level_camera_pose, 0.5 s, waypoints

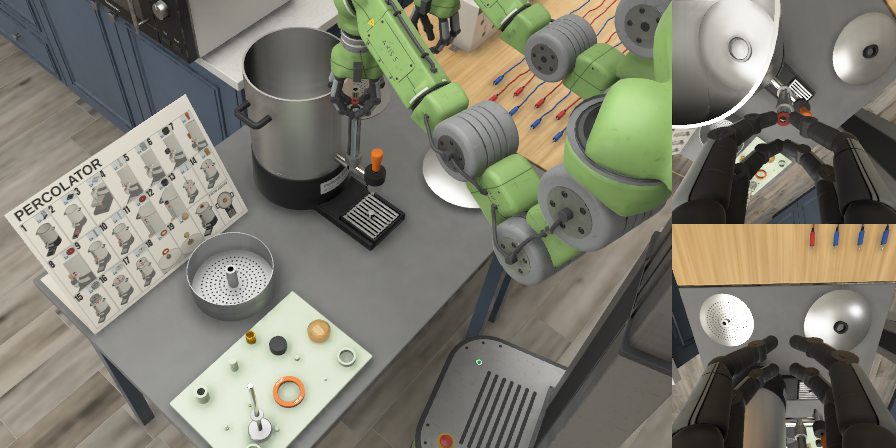R 217 986 1217, 0 100 0, 75 0 -67, 12, tips 19 -14 146, 18 14 147, -18 14 147, -18 -14 146. L 44 917 946, 0 100 0, 100 0 -3, 10, tips 19 12 146, 18 -14 145, -18 -7 146, -18 4 146. Base. Camera 1256, 1 81 59, 100 -1 0
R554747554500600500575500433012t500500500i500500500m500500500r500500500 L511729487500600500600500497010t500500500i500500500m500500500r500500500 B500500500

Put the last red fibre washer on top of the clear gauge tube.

L511731487500600500600500498000t500489495i500514494m500514492r500486492
